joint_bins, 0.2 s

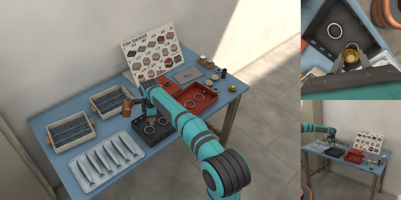R joints -3 4 102 0 74 -72, 687 35 901, 0 0 -100, -97 25 0, 44. Base. Camera -123 334 1933, 66 -24 -72, -38 -92 -3

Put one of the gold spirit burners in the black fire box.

127 128 129 128 127 129 80 128 128 128
